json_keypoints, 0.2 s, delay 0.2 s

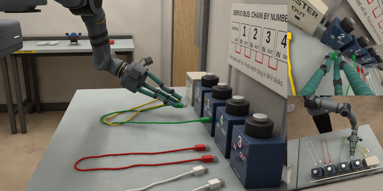R 606 290 857, 84 -30 -45, 42 -16 89, 19. Base. Camera 446 -684 1195, 5 95 -31, 100 -5 -1
{"arm": {"points": [505.4, 325.7, 911.5, 598.1, 292.8, 840.0, 614.5, 286.7, 874.8]}, "base": [0.0, 0.0, 0.000]}

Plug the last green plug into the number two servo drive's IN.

{"arm": {"points": [501.5, 309.7, 917.4, 603.8, 302.6, 854.1, 612.8, 301.9, 872.1]}, "base": [0.0, -0.1, 0.000]}
